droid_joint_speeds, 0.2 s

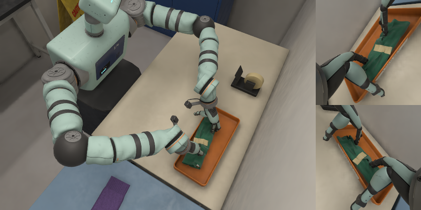R joints 113 63 -104 97 117 -52 52, 574 -135 51, -32 13 -94, 90 34 -26, 81, tips 10 -25 96, 18 94 102, 3 97 104. L joints 101 37 -77 83 101 -89 85, 586 8 44, -28 4 -96, -94 19 28, 81, tips 13 10 103, 18 -90 104, 4 -90 105. Torso joints 150. Base. Camera 654 -457 883, -28 44 -85, 85 52 -1

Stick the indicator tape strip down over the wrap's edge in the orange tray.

[0.00, 0.00, 0.00, 0.00, 0.00, 0.00, 0.00, 0.00, 0.000, 0.000, 0.000, 0.000, 0.000, 0.000, 0.000, 0.000, 0.000, 0.01, 0.05, -0.02, 0.15, 0.00, -0.02, 0.11, 0.00, 0.000, 0.000, 0.000, 0.000, 0.000, 0.000, 0.000, 0.000, 0.000, 0.000, 0.000, 0.000, 0.00]
